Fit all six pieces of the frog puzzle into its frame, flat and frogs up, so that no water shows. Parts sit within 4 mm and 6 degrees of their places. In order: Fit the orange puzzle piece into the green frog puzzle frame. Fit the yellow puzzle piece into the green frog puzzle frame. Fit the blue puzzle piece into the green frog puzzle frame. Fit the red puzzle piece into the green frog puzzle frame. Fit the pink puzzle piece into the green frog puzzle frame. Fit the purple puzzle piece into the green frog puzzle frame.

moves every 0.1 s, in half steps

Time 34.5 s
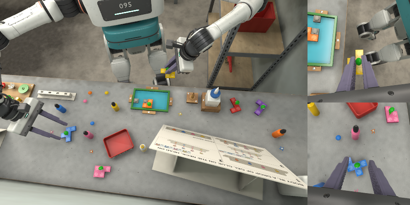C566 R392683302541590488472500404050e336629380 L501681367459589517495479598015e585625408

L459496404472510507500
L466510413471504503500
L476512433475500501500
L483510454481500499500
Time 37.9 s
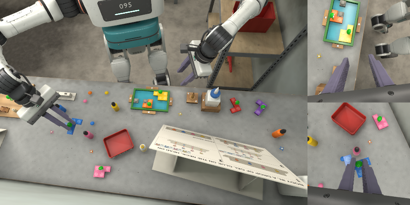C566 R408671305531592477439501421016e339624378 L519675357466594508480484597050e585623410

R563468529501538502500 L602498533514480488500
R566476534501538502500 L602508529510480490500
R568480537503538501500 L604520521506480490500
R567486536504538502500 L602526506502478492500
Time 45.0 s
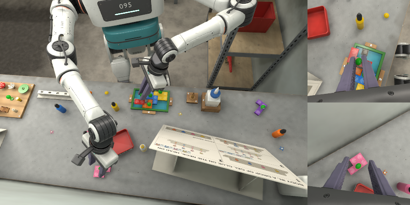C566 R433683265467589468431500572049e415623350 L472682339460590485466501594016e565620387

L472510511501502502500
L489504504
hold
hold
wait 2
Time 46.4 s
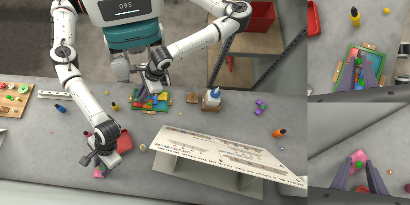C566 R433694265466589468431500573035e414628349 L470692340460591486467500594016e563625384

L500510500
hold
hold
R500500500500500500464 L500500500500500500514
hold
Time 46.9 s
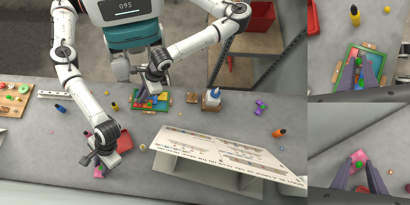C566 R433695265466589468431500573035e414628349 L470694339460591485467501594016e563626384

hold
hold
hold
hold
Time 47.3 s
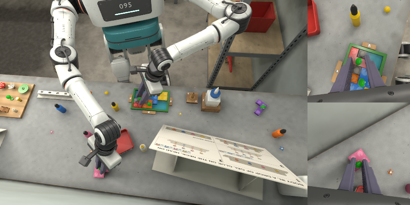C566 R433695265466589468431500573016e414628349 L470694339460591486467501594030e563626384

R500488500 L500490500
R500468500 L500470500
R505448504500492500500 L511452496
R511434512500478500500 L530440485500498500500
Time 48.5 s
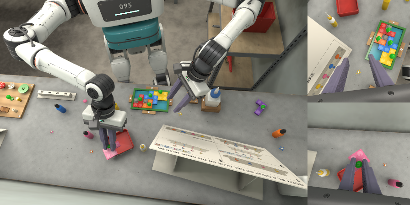C566 R448671283491588453402500519016e390609352 L508670322460590481460501591050e576620397

R534496538501462502500 L593486461500494500500
R531500538502464499500 L594488462500494500500
R530500536502464499500 L595490464500494500500
R530500536500462500500 L597490467499494498500
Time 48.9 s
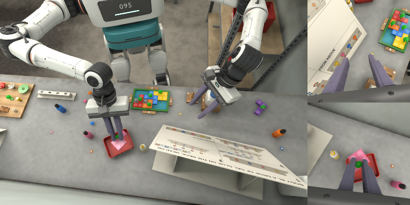C566 R454671290502588453400499494016e384608353 L527668315460589480456501590050e578621399

R529502534500462500500 L599492471499494498500
R528504532503462501500 L600494477
R528506532503462501500 L601498488500494500500
R530506531500462500500 L600502498
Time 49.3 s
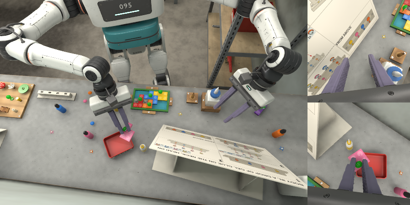C566 R461672299517588457408499461016e380610354 L552667310461589478452501588050e578622398

R529506530500462500500 L600506509499494498500
R528506528502462499500 L598514518501494497500
R529506527502464499500 L597522525501494497500
R527506526500464500500e496506500 L593530534502494499500e519506526
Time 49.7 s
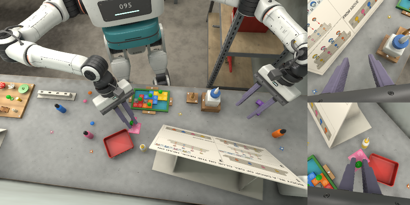C566 R467673304528589463420499439016e377612354 L571669314462590477449501586050e580624401

R528506528500462500500e497506499 L588536537500494500500
R527506526500462500500 L584540537499494498500
R526508524500462500500 L578544536502496499500
R526506524502462499500 L571540531502496499500
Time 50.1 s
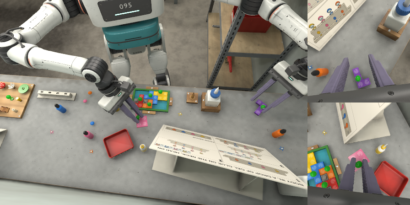C566 R473675311538589474445499417016e377615353 L592679323463590476446500584050e584627407

R526506524502462499500 L557530523
R526506524500462500500 L542520517502498499500
R523508524500462500500 L526512508502498499500
R523508524500462500500
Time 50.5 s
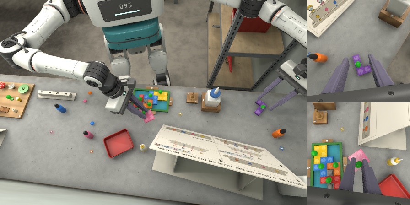C566 R479676316544589486471500404016e378619352 L600683326464590476444500583050e584628405

R523506524500462500500
R523506524500462500500
R520508523500464500500
R519508521500464500500
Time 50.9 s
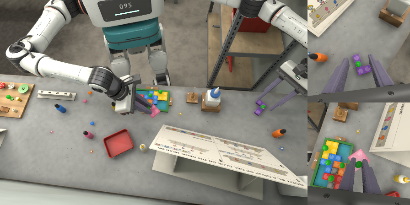C566 R484678322546589500500500400016e382623350 L600683326464590476444500583050e583628405

R519508521500462500500
R519508521500462500500
R519508521500462500500
R519508521500462500500
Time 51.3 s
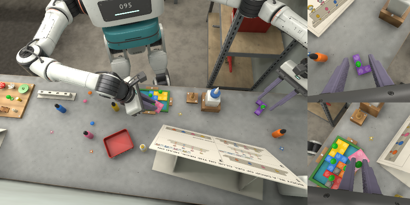C566 R488680327544589513529500404016e389626349 L600683326464590476444500583050e584628405

R518508520500462500500
R517508518500462500500
R514510517500466500500
R513508515499470498500
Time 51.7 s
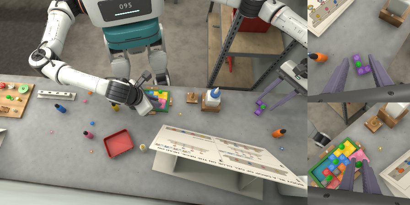C566 R492682331539589525554500416016e398629348 L600683326464590476444500583050e584628405

R511506512499474498500
R508504509500480500500
R505502504500490500500
R501502502500496500500
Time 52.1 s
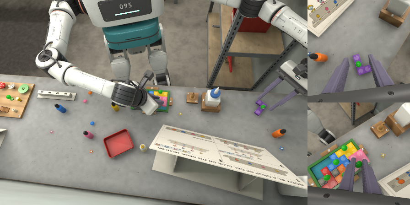C566 R493682332536588530564499423016e403630348 L600683326464590476444500583050e584628405

hold
hold
hold
R502506499 L506514499
R502514499 L512530497500500500486
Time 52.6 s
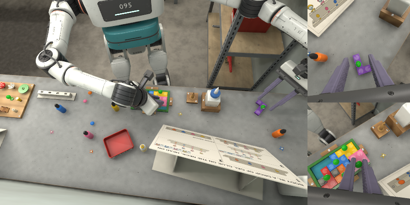C566 R493683332536588530565499424016e403630348 L601684326464590476444500583050e583629405

R502526499 L510542497
R500534500 L503544498
R498532501 L500534500
R500526500 L500522500
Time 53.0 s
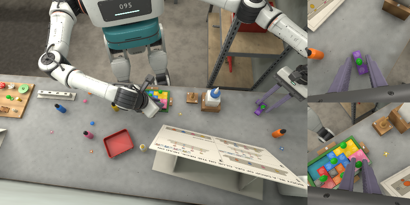C566 R493690332536588530564500424016e403634348 L602693326464590476444500583036e582633403

R500522500 L500512500
R500520500e502498499
R500512500e502494499
Re500502500
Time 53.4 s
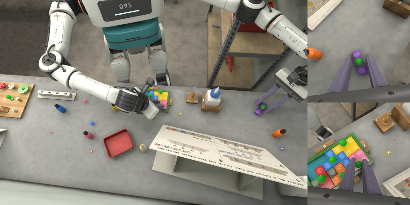C566 R493693332536588530565500424016e403634348 L602694326464590476444500583036e582633403

hold
hold
R500500500500500500514 L501500502500500500464
hold
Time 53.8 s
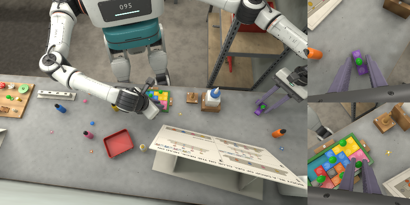C566 R493693332536588530565500424016e403635348 L602695326464590476444500583036e582634403

L500500500
hold
hold
hold
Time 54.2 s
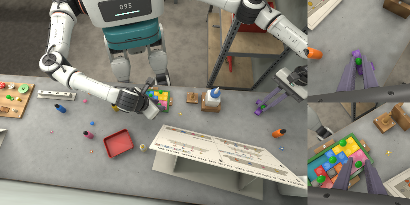C566 R493694332536588530564500424030e403635348 L602695326464590476444500583015e582634403

R500496500 L500496500
R500480500 L500480500
R500458500500502500500 L499460498500498500500
R499436498498512501500 L491444496500488500500
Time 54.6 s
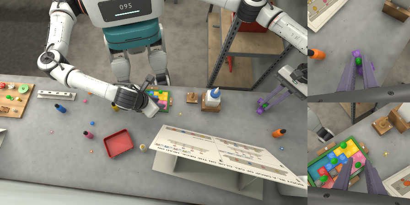C566 R493689332536588530564500423030e403632348 L602690326464590475444500583015e582632403

R498424497499524503500 L482436492498476501500
R482422489501532502500 L465436488498468501500
R463432480500534500500 L450442481498464501500e525476555
R438458469498536501500 L438450476498462501500
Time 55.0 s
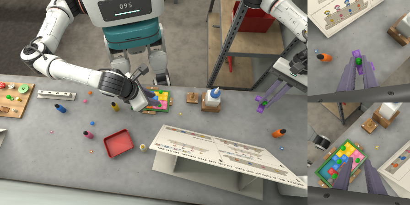C566 R488671329541589519542499409030e395623348 L593675322472590466424501565015e588626415

R421484463498536501500 L430458475499464503500
R414500459501536502500 L428464475499464503500
R414500459501536502500 L429464474499464503500
R413502460501536502500 L429466476499464503500
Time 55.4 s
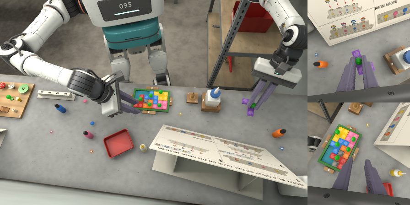C566 R469671320544590506515500401030e377621352 L578667316482589459409501541015e589623418

R412504459501536502500 L428466475499464503500
R413508460501536502500 L427468477499462503500
R415512461499536503500 L425470481499462503500e483468478
R423514466499534503500 L422476489499464503500e481468474
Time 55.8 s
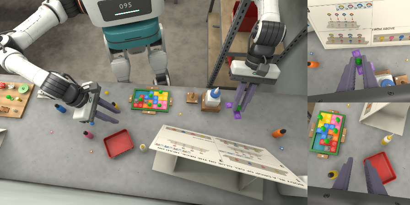C566 R449673311543590494487500401030e362622358 L561660312493589454401500514015e587618414

R434516469501528502500 L419484500501464502500
R451516475501520502500 L420496514501464502500
R466514485501514502500 L421504523501464502500
R484506493 L423510530501462502500
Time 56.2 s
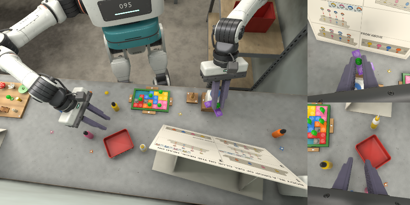C566 R440675307541590489473500404030e355624362 L545659314504589454400499490015e582613408

R496502498498502501500 L423516535501462502500
L424520537501464502500
L425522538501464502500
L426526540501462502500e452476456
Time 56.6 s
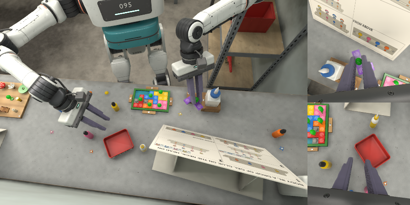C566 R440676306541590488472500404030e355624362 L526664323517589458409498459015e575609399

L426528540501462502500
L425528538501464502500
L425530538503464501500
L425532538503462501500
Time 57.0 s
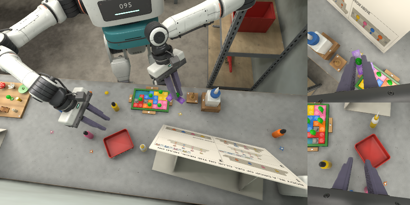C566 R440676306541590488472499404030e355624362 L509670332528589465424499435015e561605388

L423532539501462502500
L423530539501464502500
L422528540501464502500
L420526541501462502500e406500469
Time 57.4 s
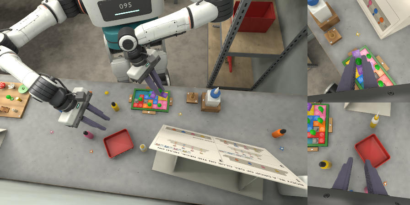C566 R440676306541590488472499404030e355624362 L494676340535590474442499419015e542606378

L420524541501464502500e399484482
L429522536500468500500e411488489
L437520531501472502500e425504490
L453516522501480502500e443498498
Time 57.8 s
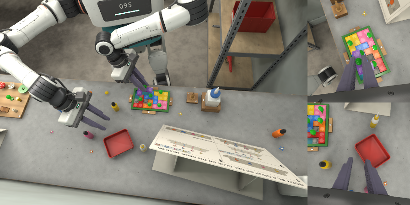C566 R440676306541590488472500404030e355624362 L477682349541590485466500406015e522604374

L468512516501486502500e456488504
L484506509e477490504
L497502502500498500500
R500500500 L500500500
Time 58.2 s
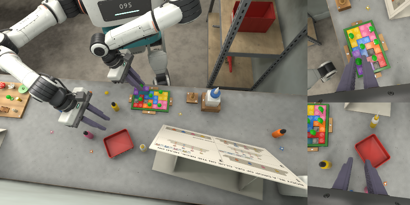C566 R440676306541590488472500404030e355624362 L474683350542590487471500404015e516603375

hold
L500500500
L500506500
L497514499
L497526499
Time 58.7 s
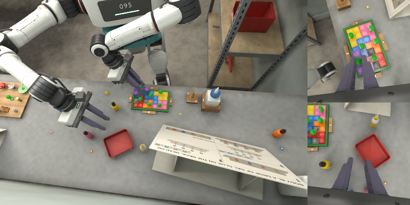C566 R440676306541590488472500404030e355624362 L473684350542590487471500404015e516603375

L500534500
L500532500
L500526500499500503500
L500522500
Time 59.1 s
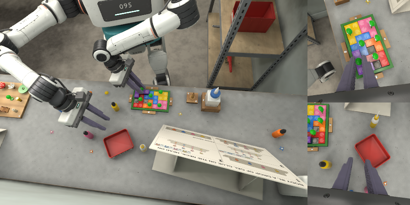C566 R440676306541590488472500404030e355624362 L473691350541590487471500404015e515607374

L502518499500500500500
L500510500
hold
hold
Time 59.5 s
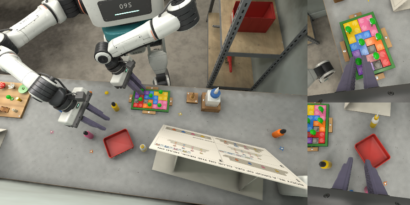C566 R440676306541590488472500404030e355624362 L473694350541590487471500404015e515608373

hold
L500500500500500500515
hold
hold
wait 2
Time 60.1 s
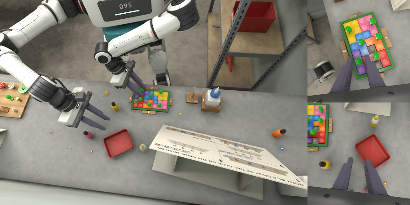C566 R440676306541590488472500404030e355624362 L473694350541590487471500404030e515608373

hold
L500492500
L500476500
L503456501
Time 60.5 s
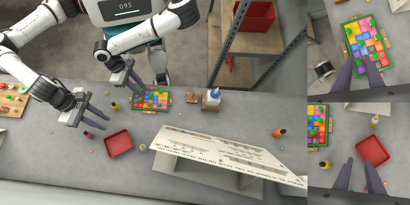C566 R440676306541590488472500404030e355624362 L473690350541590487470500404030e515607374

L505440504
L512432509500500500530
L523428517e524444525
L531432522e528438532
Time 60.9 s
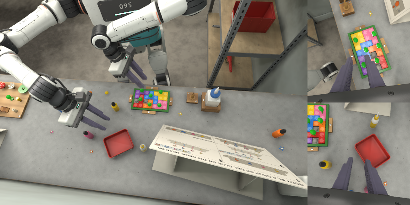C566 R440676306541590488472500404030e355624362 L477675353541590486470499405031e520597378

L534444527e531448530
L530460524e525454532
L524474518e516462528
L514484513
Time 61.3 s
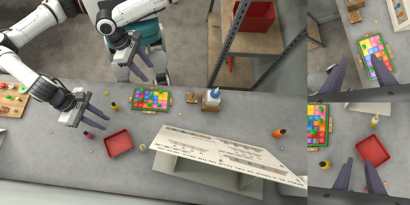C566 R440676306541590488472500404030e355624362 L483667357541590486470499405060e525587384

hold
hold
hold
L502500499
hold
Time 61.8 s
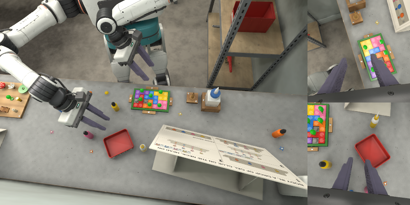C566 R440676306541590488472500404030e355624362 L483666358541590487470500404060e526586385

hold
hold
hold
hold
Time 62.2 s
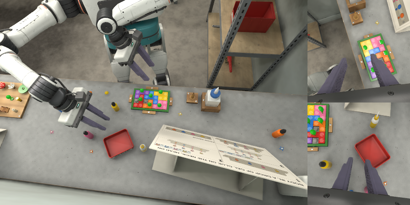C566 R440676306541590488472500404030e355624362 L484666358541590487470500404060e526586385

hold
hold
hold
hold
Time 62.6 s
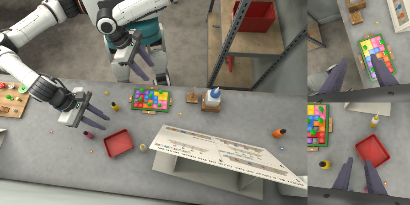C566 R440676306541590488472500404030e355624362 L483666358541590487471500404060e526586385

done
